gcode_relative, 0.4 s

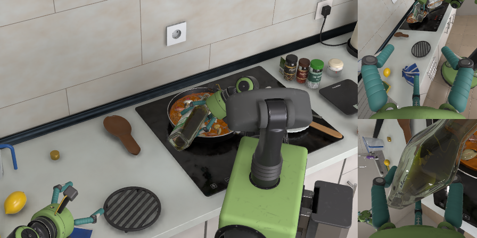R 334 -502 128, 71 25 -66, -27 -77 -58, 86. L 467 87 322, -17 -90 -39, -98 13 13, 102. Camera 13 926 1376, 19 -74 -64, -97 -26 1

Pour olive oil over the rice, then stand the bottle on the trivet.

T1 G91 G1 X-16.4 Y1.3 Z-0.2 A0.5 B0.2 C-0.1 S75.7
